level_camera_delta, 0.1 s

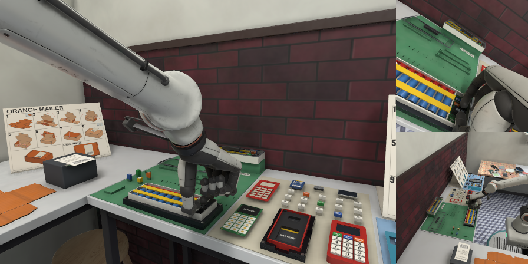R -1 285 520, -6 100 5, 58 0 81, 1, tips 25 50 155, 26 83 156, 9 61 97, -14 59 86, -31 57 77. Base. Camera 309, -1 20 98, 100 3 0

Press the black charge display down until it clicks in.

R502489495495498500499t500501500i500499500m499501507r500498507l501499507 B500500500
